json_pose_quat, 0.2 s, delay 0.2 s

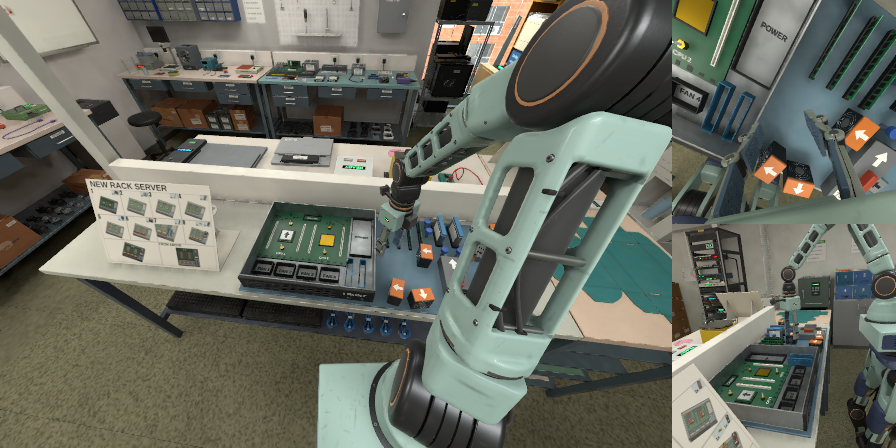R 436 -45 123, 0 0 -100, 59 -81 0, 64. Base. Head -1 47. Camera -1 133 697, 68 -1 -73, -2 -100 0
{"arm": {"position": [0.436, -0.045, 0.123], "rotation": [0.001, -0.951, -0.309, -0.001], "gripper": 0.064}, "base": [0.000, 0.000, 0.000], "head": [-0.018, 0.820]}

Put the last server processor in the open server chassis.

{"arm": {"position": [0.401, -0.142, 0.123], "rotation": [-0.003, -0.913, -0.407, 0.000]}}
